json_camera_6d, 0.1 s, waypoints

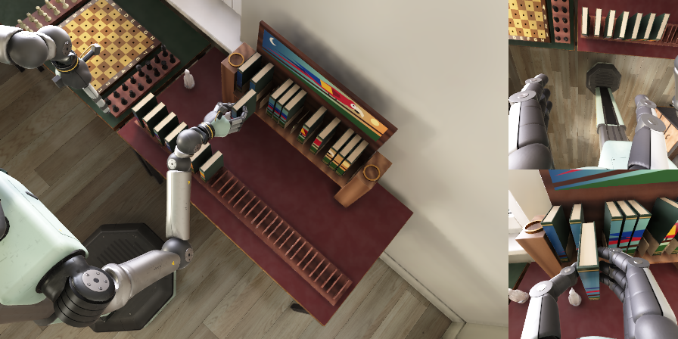R -55 -200 1370, 62 -49 61, 72 67 -19, 20, tips 0 -24 144, 23 14 147, 0 14 146, -23 14 146. L -474 -219 1138, -6 30 95, 74 65 -16, 126, tips 0 76 145, 23 -74 147, 0 -74 147, -23 -74 147. Base. Camera 1552, 6 -30 -95
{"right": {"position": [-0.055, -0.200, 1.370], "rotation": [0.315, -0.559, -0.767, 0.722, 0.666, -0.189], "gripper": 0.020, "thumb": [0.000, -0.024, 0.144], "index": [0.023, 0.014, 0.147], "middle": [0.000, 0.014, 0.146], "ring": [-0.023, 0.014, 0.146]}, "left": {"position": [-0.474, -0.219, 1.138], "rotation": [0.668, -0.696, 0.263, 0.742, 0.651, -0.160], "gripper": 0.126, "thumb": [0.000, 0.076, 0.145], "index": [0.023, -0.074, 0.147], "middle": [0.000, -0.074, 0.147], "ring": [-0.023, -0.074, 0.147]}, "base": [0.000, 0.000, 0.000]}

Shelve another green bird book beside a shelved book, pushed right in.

{"right": {"position": [-0.049, -0.206, 1.372], "rotation": [0.313, -0.556, -0.771, 0.723, 0.665, -0.186], "gripper": 0.005, "thumb": [0.000, 0.001, 0.134], "index": [0.023, 0.001, 0.141], "middle": [0.000, 0.001, 0.141], "ring": [-0.023, 0.001, 0.141]}, "left": {"position": [-0.474, -0.218, 1.138], "rotation": [0.668, -0.696, 0.262, 0.742, 0.651, -0.160], "gripper": 0.126, "thumb": [0.000, 0.076, 0.145], "index": [0.023, -0.074, 0.147], "middle": [0.000, -0.074, 0.147], "ring": [-0.023, -0.074, 0.147]}, "base": [0.000, 0.000, 0.000]}
